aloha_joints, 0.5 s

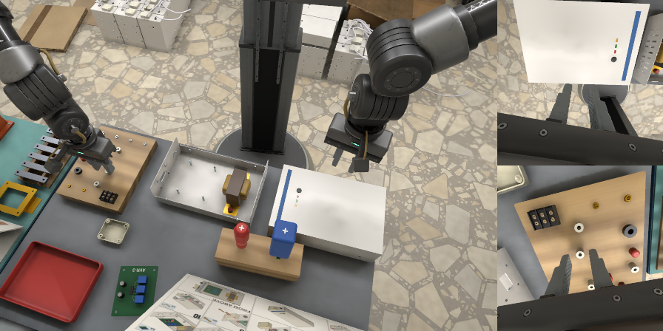R joints 87 47 -123 98 -55 -6 -32, 473 -381 65, -1 0 -100, -15 -99 0, 28. L joints 107 25 -127 117 -57 2 -22, 460 206 193, 0 0 -100, -32 -95 0, 26. Torso joints 885. Base. Camera 844 47 794, -50 -6 -86, -13 99 0
[1.869, 0.438, -2.220, 2.034, -0.991, 0.027, -0.388, 0.23, 1.515, 0.820, -2.155, 1.704, -0.962, -0.111, -0.566, 0.25, 0.885, 0.000, 0.000, 0.000]

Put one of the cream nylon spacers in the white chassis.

[1.868, 0.438, -2.220, 2.034, -0.991, 0.027, -0.388, 0.23, 1.467, 0.812, -2.152, 1.676, -0.919, -0.138, -0.576, 0.00, 0.885, 0.000, 0.000, 0.000]
